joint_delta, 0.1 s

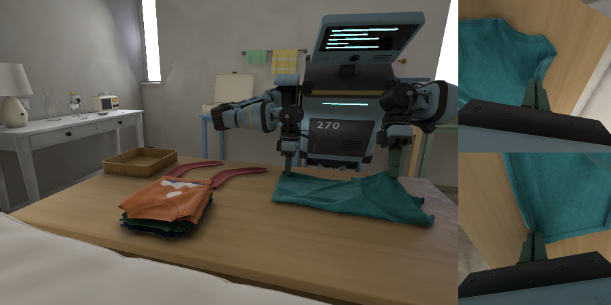R joints 105 47 -76 125 80 -98 -14, 422 -191 28, -1 -1 -100, 100 -2 -1, 3. L joints 119 28 -79 103 68 -93 -20, 575 101 108, 36 0 -93, 93 -3 36, 3. Torso joints 301. Base. Camera 1346 -122 354, -92 -29 -27, -31 95 0

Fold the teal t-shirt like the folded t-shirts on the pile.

R503500502501503498501502 L497517480556475508542502 T498 B500500500
